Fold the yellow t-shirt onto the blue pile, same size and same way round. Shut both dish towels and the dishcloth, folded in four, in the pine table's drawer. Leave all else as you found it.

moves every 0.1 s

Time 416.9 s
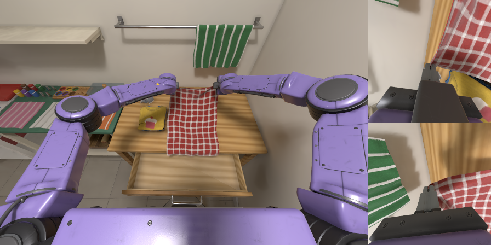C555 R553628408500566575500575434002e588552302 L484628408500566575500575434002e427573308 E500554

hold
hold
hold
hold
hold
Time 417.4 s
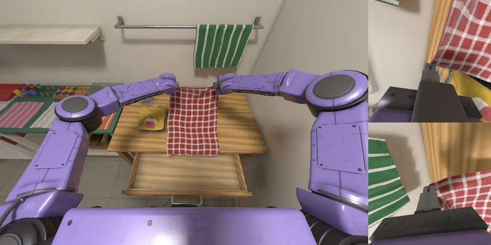C555 R553628408500566575500575434002e586550302 L484628408500566575500575434002e427573308 E500554

R500501500 L499501499
R500507497 L499507496
R500515492499500500500 L500515492499500500500
R500525484498500500500 L500525484497500500500
R499531478497500500500 L500531478496500500500e490511497
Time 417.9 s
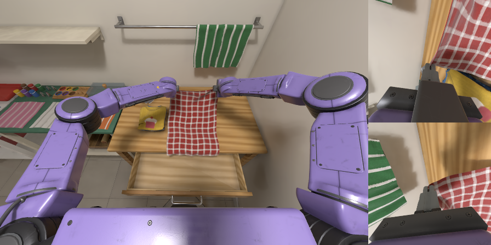C555 R553633405500567574500574433002e587551302 L484633405500567574500574433002e427574307 E500554

R499532471497500500500 L499532471e485513496
R498529466497500500500 L499530466497500500500
R499525460 L499525460
R498522455 L498522455
R499519451 L498520450
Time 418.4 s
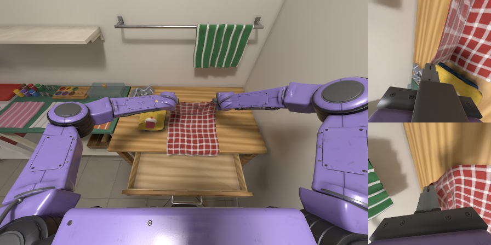C555 R553644390500569572500572431002e593553300 L484644390500570572500572430002e420577305 E500554

R499518449 L498519448e478505492
R499519449 L499520449e481510492
R498520450 L499521450
R498522451 L499522451
R498523452 L499523451
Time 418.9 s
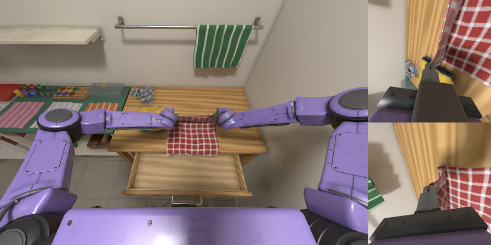C555 R552652370500569572500572431002e602556296 L483652370500570572500572430002e412581302 E500554

R499524452 L499524452e491514494
R499524453 L499524453e492515494
R499524454 L499525454e494518494
R499524457 L499525456e497517495
R499525458 L499525458e497517495
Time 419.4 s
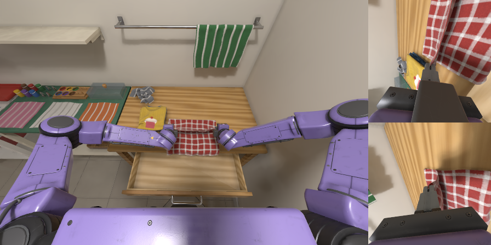C555 R552662351500570572500572430002e607563294 L483662351500570572500572430002e408586300 E500554

R499525460 L499525459e500519495
R500526461 L499525461e500519495
R500526461 L499526461e501521494
R499526462 L499526462e502522494
R499526463 L500526463e502523493
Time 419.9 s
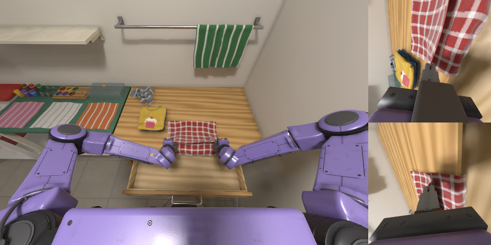C555 R552673335500570572500572430002e609572294 L483673335500570572500572430002e408594298 E500554

R499527465 L500527465
R500527467 L500527467
R500523473 L500523472
R500517479 L500518479
R500510488 L500510487
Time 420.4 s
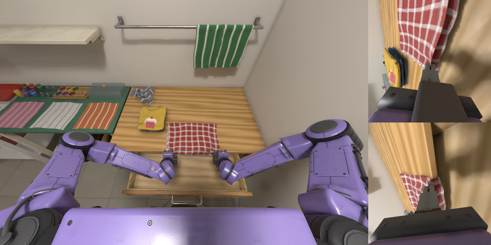C555 R551682324500569572500572431002e608582294 L483682324501570572500572430002e410602295 E500554

R500505494
hold
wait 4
R499500500 L499500500
L498501500
L497501500
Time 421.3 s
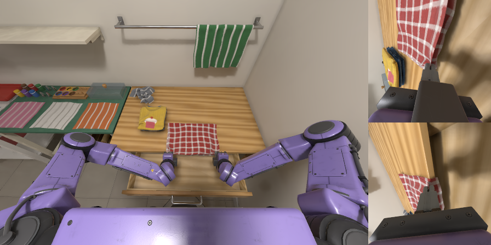C555 R551683323500570572500572430002e608583294 L482683323500570572500572430002e410603295 E500554

R499500500500500500510 L496500500500499500508
R499499501500500500507 L497498501
R499497502500500500504 L498497502500500500507
R499496503 L499496504
R499496504500500500514 L500496504500500500508
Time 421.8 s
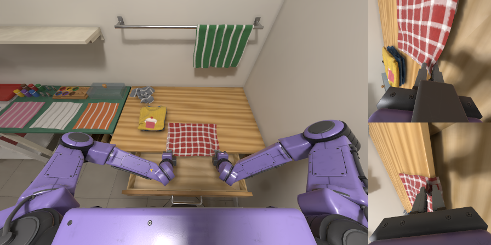C555 R551682323500570572500572430017e608583294 L481682323500570572500572430017e409602295 E500554

R500496504 L500496504
R500496504500500500503 L500496504500500500503
R500496503 L500496504
R500497503 L500497503
hold
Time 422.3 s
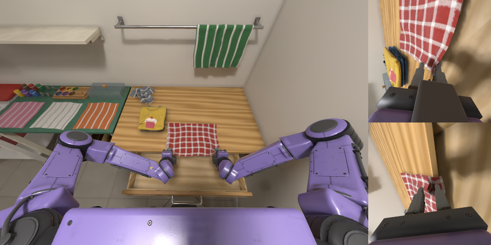C555 R551681325500570572500572430028e608582294 L481681325500570572500572430028e409601295 E500554

hold
hold
hold
R500499494499500500500 L500499495499500500500
R500499489497500500500 L500499490497500500500
R500497483495500500500 L500497484495500500500
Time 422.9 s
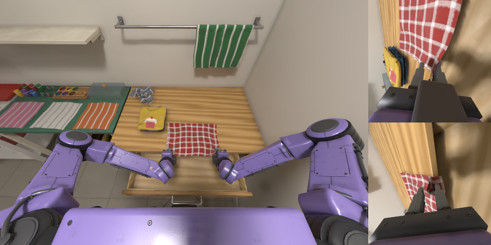C555 R551680324500570571500571430028e608581293 L481680324500570571500571430028e409601295 E500554

R500494481493500500503 L500495481493499500506
R499489483490498498500 L499490480490497498500
R498483487486496497500 L497486480487494496506e486493495
R495476491484494496500e504460498 L494481481484491493500
R493471494483492495503e499456498 L492478483482488492505
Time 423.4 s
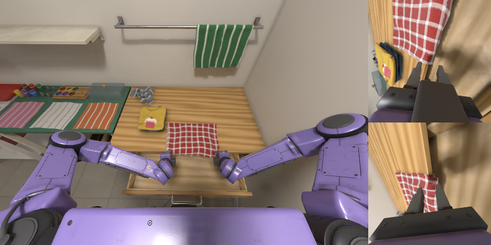C555 R550676318500580560504560420031e610573293 L480676316500580560506560420041e404599294 E500554

R491473496484491494500e495458500 L492480486484486491500
R490478498487489494500 L493484488486485490505
R488483501490489494500 L494489490489483489500
R486487505493488494500 L494491492490482488504
R483488508494487494500 L494492493491481488500
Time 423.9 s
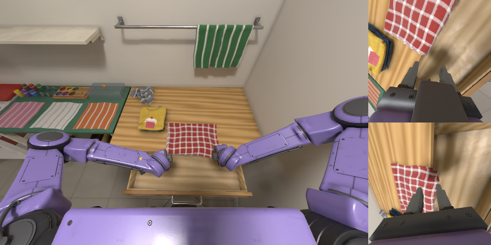C555 R546667317499589545521544413034e606559294 L478670311501590544532541414055e397594290 E500554

R481489511494487494504 L494493494491481488505
R480490513494487495500 L494494494492481489500e484499487
R480492515494487495500 L494495495492481489504
R478493516494487495500 L495495495492481489500
R477493517494487494500 L496495495492481488505
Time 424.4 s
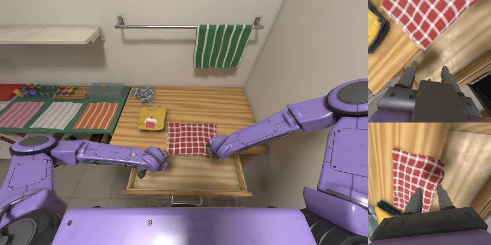C555 R538663322499593537540535415038e596551297 L475667309506594534559524423064e391593286 E500554

R477495517494487494500 L496497494491481488500
R476496516495487495503 L496498494491481488503
R476498515495486496500 L497499494492482488500
R476498514496486496500 L498499494492482488503
R477499514496485497500 L499500493493481488500
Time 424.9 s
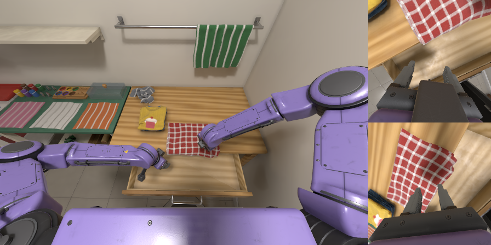C555 R529662329500595530558525422041e585547301 L474667306515596525580504440075e386591280 E500554

R476500513497484498500e487506506 L499500493493481488503
R476500513497483499500e490509506 L499500493493481488500
R475500513498483499500e490509506 L499500494493481488500
R475500513498483499500e488509506 L500501493493481488500
R474500514498484498500e487512507 L500502493493481488505
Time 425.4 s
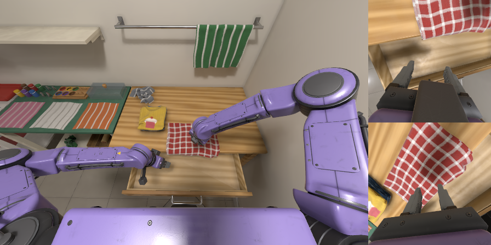C555 R519662334496597526575520437041e579550304 L473667304525595521592484464078e381591274 E500554

R474500513498483498500e486513507 L500502492493481488500
R473500514498484499500 L500502492493481487503
R473500513497483499500 L500502492494481487500
R473500514497483499500 L500503492494481488500
R472501514497483499500 L500503492493481488500
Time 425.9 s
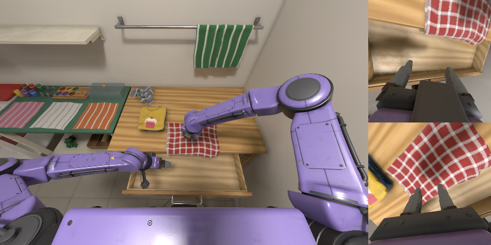C555 R508662340493598521588516455041e574556306 L473668301536591520593465492086e377591267 E500554

R472501514498484499500 L500504492493481488505
R471501514498484499500 L500505492493481488500
R470501513498483499500 L500506491493481488500
R470501513498483498500 L500506491493481487500
R471501513498484499500e481522503 L501506491494482488504
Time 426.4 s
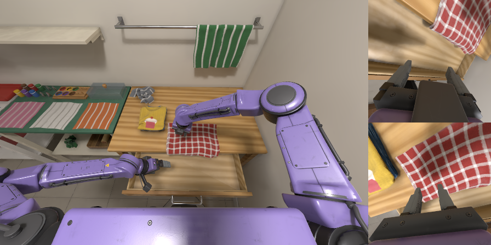C555 R496662345491598515596513477041e566563308 L474670297545586522584451521091e375591260 E500554

R475501512498486499500e482520502 L501506493495485490500
R481501509499490499500e486516501 L501504494496488492500
R489501506500494500500 L501503497
R494500502500497500500
R498500500
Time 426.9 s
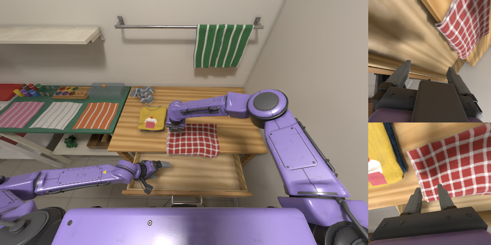C555 R489663349490599512599511490041e561569309 L474671295550583526574444536094e374591257 E500554

hold
hold
B501500500
B510500500
B525500500
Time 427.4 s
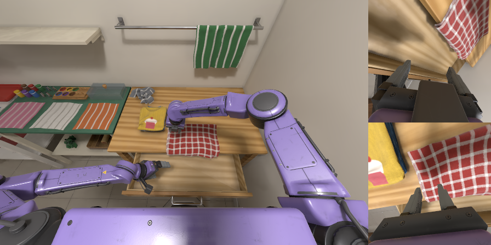C555 R489662350490599512599511491041e560569309 L474671296550582526574443536094e374592257 E500555

B539500499
B544500499
B540500499
B526500499
hold
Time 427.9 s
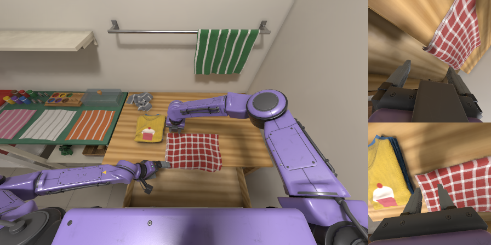C556 R489664347490599511599511490041e560569305 L474672293550583525574444537094e374591253 E500554

L500497492
hold
hold
hold
hold
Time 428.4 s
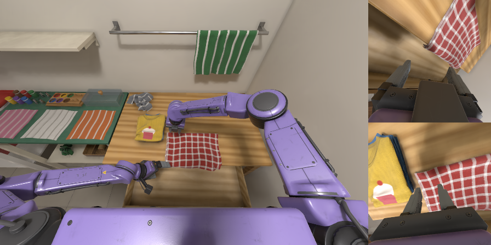C555 R489663349490599512599511491041e560569308 L474672295550583525574444536094e374591256 E500555

hold
hold
R495504502500498499500 L501507500502498498500
R490512509499496498500 L501516504503496495500
R484521515498494497500 L502527509504493492500
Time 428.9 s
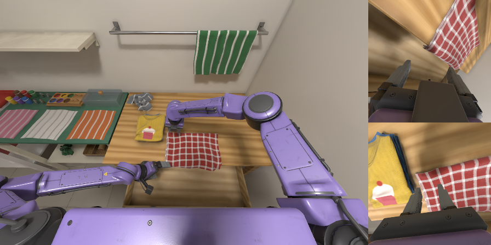C555 R487665351491599511599510493041e558571309 L474674296552581528572441537094e374592257 E500555

R481526517498493496500 L503532511505491490500
R482529513498493497500 L507533511505492490500e508532488
R486530508499495498500 L512531511505495491500e511541480
R491531505500497499500 L517527512504497493500e514543480
R494530503 L520523514504498495500e517540486
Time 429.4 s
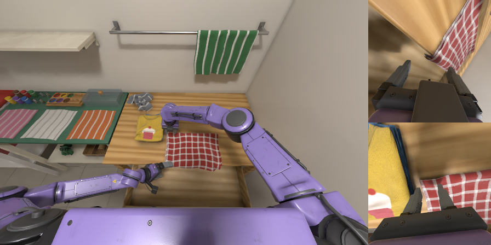C555 R481676355494600508600506500041e546584306 L479687301559572537561430538094e378605253 E500555

R496526503 L521516515e517532494
R498522502 L521510514502499498500e517527498
R499517501 L520505512e515522499
R500514500 L519502510e514520499
R500509499 L515500509500500500500e512515501
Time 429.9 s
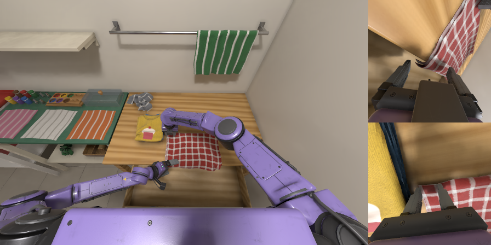C555 R480685355494599508600506500041e541591303 L487690306560569539559428537094e384616251 E500554

R501506500 L512500507
hold
hold
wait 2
L501499499500503500500
L502499498500505500500
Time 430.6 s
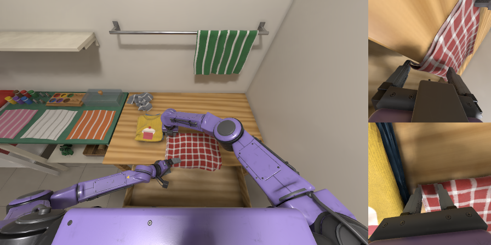C555 R480686355494599508600506500041e541593303 L489690307560570539559428537094e386619252 E500554

L502499498500509500500
L502500497500512500500
L501499497500514500500
L501499497500515500500
L502499497500515500500
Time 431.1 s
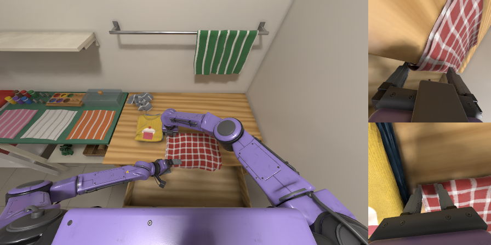C555 R480686355494599508600506500041e541593302 L490690306566570529564428527094e385614259 E500554

L502499497500515500500
L502499496499515500500
L502499497499514500500
L501499497500512500500
L500499498500509500500
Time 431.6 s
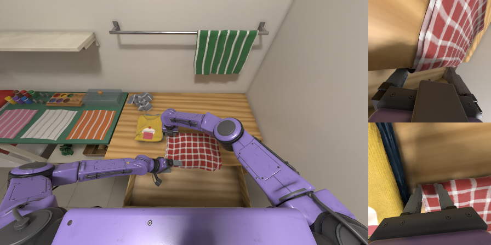C555 R480686355494599508600506500041e541593302 L491690304570569515568428514094e386606271 E500554

L500500499500506500500
L500499499
hold
hold
hold
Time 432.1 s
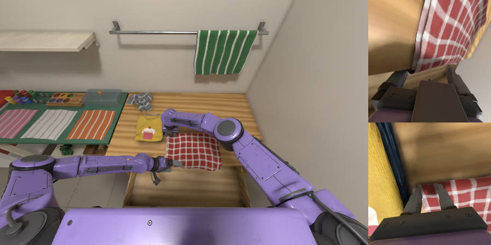C555 R480686355494599508600506500041e541593302 L490690304571569511569428510094e387603275 E500554

L500501500500497499500
L499501501500494498500
L498502501501491497500
L497502502501488496500
L496503502501486496500
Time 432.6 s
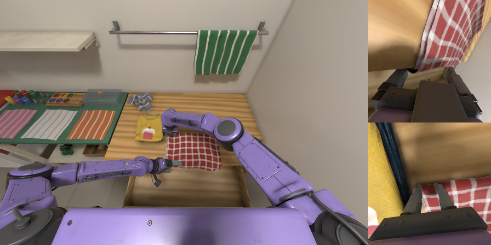C555 R480686355494599508600506500041e541593302 L490690304572567519565426517094e385607269 E500554

L496503504501485496500
L497502507502484497500
L497501511502484497500
L498500514502484498500
L499499515501484498500
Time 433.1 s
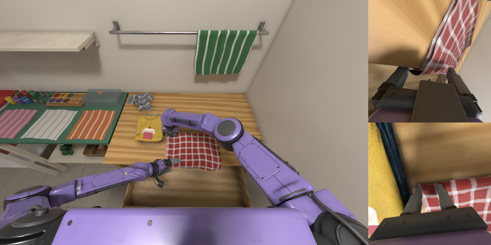C555 R480686355494599508600506500041e541593303 L489691308569563535557423528094e385616254 E500554

L500497513501486498500
L499495510501488499495
L499491504501492499500
L499488499501496500493
L499488494500498500500
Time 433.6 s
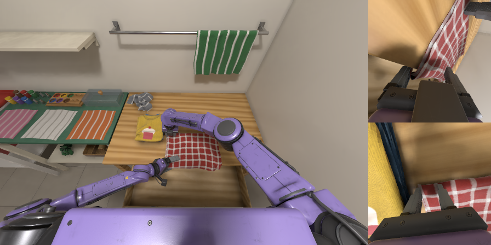C555 R480686355494599508600506500041e541593303 L489688310565562544551422535082e387622246 E500554

L500487491500499500489
L499487490
L499484490501500500479
L496483491
L495482494501501501490
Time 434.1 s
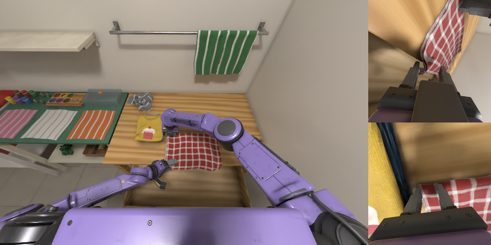C555 R480686355494599508600506500041e541593303 L488683307564562545551421535042e385620242 E500554

L495489495
L496492497
L498495498500500500500
hold
hold
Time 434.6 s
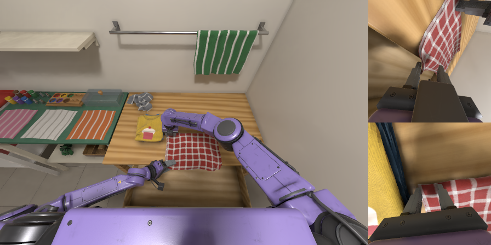C555 R480686355494599508600506500041e541593303 L486680305564562545551422535043e383617241 E500554

hold
hold
hold
L499501500500500500494
L499502500500501500482
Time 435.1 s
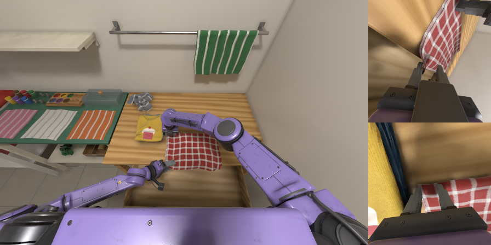C555 R480686355494599508600506500041e541593302 L486680305564562545551422535025e383617241 E500554

L498504500500502500500
L498506501500502500490
L497507500500502500500
L497507499500502500493
L497506498
